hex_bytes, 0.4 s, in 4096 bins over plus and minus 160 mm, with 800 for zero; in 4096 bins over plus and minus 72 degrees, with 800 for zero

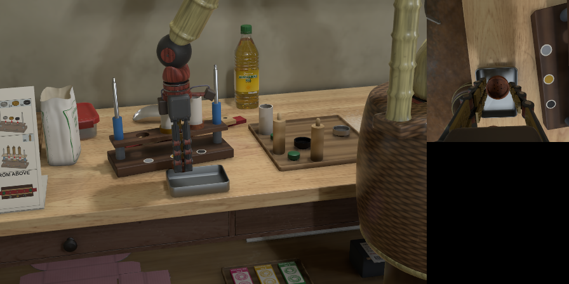R -98 663 1476, 1 100 0, -18 0 98, 49. Camera 742, -1 39 92, 100 3 0

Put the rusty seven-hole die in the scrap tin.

7F67EF84B800800800B3D
